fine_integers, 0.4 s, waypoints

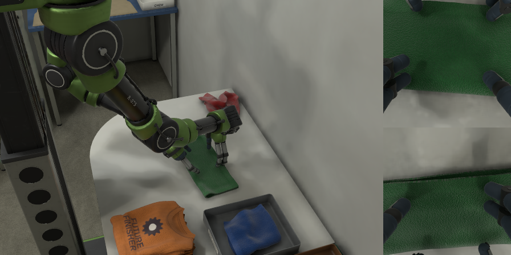R 494 60 37, -5 -2 -100, 9 -100 2, 85, tips 0 -52 146, 12 50 147, -12 50 147. L 397 52 40, 57 13 -81, 9 -99 -9, 84, tips 0 51 146, 12 -50 147, -12 -50 147. Base. Camera 61 -1000 1152, 23 72 -65, 95 -30 0
49378,5966,3713,31189,1389,-766,8483,0,-5174,14593,1151,5004,14680,-1152,5033,14666,39664,5218,3974,-28860,-915,-9083,8377,0,5086,14570,1151,-5027,14696,-1151,-4976,14670,0,0,0

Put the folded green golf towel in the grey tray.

49270,6123,2020,31192,1253,-783,8532,0,-5130,14590,1151,5043,14678,-1152,5007,14662,39468,5253,2417,-28856,-911,-9084,8407,0,5065,14566,1151,-5066,14694,-1152,-4943,14664,2,-7,2
